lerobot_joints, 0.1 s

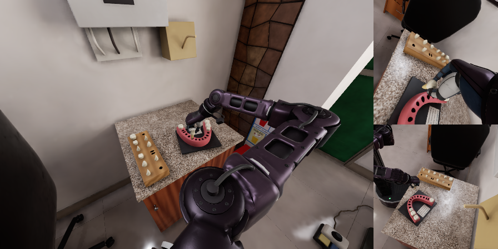R joints 83 131 -88 111 119 -55 -57, 216 -500 144, 6 -12 -99, 90 43 1, 9, tips 13 24 105, 13 53 105, 6 38 52, -8 35 47, -18 35 43. Torso joints 568. Base. Head -69 39. Camera 80 -83 541, 29 -72 -63, -93 -37 0
{"j1.pos": 82.7, "j2.pos": 131.4, "j3.pos": -88.0, "j4.pos": 111.3, "j5.pos": 118.9, "j6.pos": -55.3, "j7.pos": -57.4, "grip.pos": 11, "thumb_x.pos": 12.8, "thumb_y.pos": 23.8, "thumb_z.pos": 104.5, "index_x.pos": 12.9, "index_y.pos": 53.2, "index_z.pos": 105.3, "middle_x.pos": 5.8, "middle_y.pos": 38.1, "middle_z.pos": 52.2, "ring_x.pos": -8.1, "ring_y.pos": 35.4, "ring_z.pos": 47.4, "little_x.pos": -18.3, "little_y.pos": 35.1, "little_z.pos": 42.8, "t1.pos": 568.4, "forward.pos": 0.0, "left.pos": 0.0, "turn_left.pos": 0.0, "pan.pos": -68.6, "tilt.pos": 38.9}

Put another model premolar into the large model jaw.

{"j1.pos": 83.2, "j2.pos": 132.1, "j3.pos": -88.9, "j4.pos": 100.3, "j5.pos": 120.0, "j6.pos": -56.7, "j7.pos": -59.5, "grip.pos": 0, "thumb_x.pos": 13.5, "thumb_y.pos": 38.0, "thumb_z.pos": 100.6, "index_x.pos": 15.0, "index_y.pos": 39.9, "index_z.pos": 101.1, "middle_x.pos": 5.8, "middle_y.pos": 38.1, "middle_z.pos": 52.1, "ring_x.pos": -8.2, "ring_y.pos": 34.7, "ring_z.pos": 47.3, "little_x.pos": -18.0, "little_y.pos": 34.8, "little_z.pos": 43.5, "t1.pos": 568.5, "forward.pos": 0.0, "left.pos": 0.2, "turn_left.pos": 0.0, "pan.pos": -68.6, "tilt.pos": 38.9}
